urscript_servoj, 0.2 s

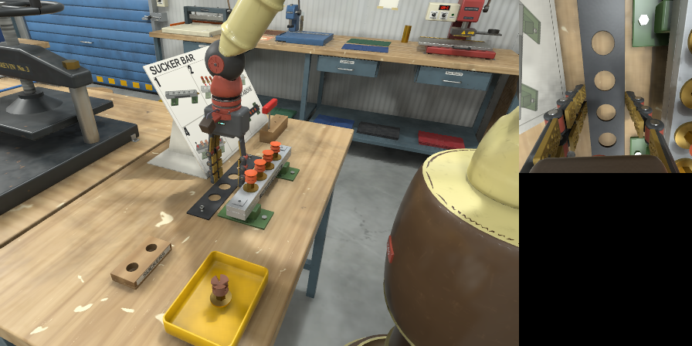R joints 8 22 37 87 0 34 90, 591 -83 20, 0 0 -100, -99 15 0, 55. Torso joints 256. Camera 368 554 445, 19 -83 -53, -97 -24 2
servoj([0.1483, 0.3785, 0.6389, 1.5221, 0.0014, 0.5972, 1.5754])
rq_move(148)
set_torso([0.256])

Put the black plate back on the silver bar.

servoj([0.1480, 0.3791, 0.6415, 1.5229, 0.0002, 0.5885, 1.5771])
rq_move(174)
